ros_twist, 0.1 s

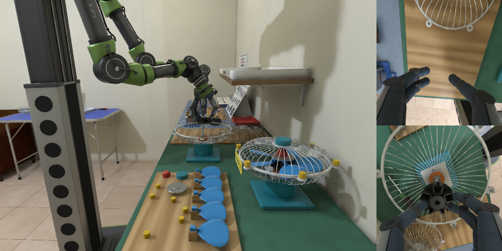R 510 -28 179, 0 0 -100, -89 46 0, 42, tips 0 -30 145, 12 34 147, -12 24 145. L 558 267 142, 0 -1 -100, -18 -98 1, 36, tips 0 27 146, 12 -26 146, -12 -26 147. Base. Camera 335 -1019 407, 10 96 -25, 99 -11 -3

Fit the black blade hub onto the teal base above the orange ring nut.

right_twist: {linear: {x: -0.032, y: -0.065, z: -0.002}, angular: {x: -0.05, y: 0.03, z: 0.00}}
right_gripper: {position: 0.028}
right_thumb: {thumb_x: 0.000, thumb_y: 0.000, thumb_z: 0.000}
right_index: {index_x: 0.000, index_y: 0.000, index_z: 0.000}
right_middle: {middle_x: 0.000, middle_y: 0.000, middle_z: 0.000}
left_twist: {linear: {x: 0.000, y: 0.000, z: 0.000}, angular: {x: 0.00, y: 0.00, z: 0.00}}
left_gripper: {position: 0.035}
left_thumb: {thumb_x: 0.000, thumb_y: 0.000, thumb_z: 0.000}
left_index: {index_x: 0.000, index_y: 0.000, index_z: 0.000}
left_middle: {middle_x: 0.000, middle_y: 0.000, middle_z: 0.000}
cmd_vel: {linear: {x: 0.000, y: 0.000}, angular: {z: 0.00}}
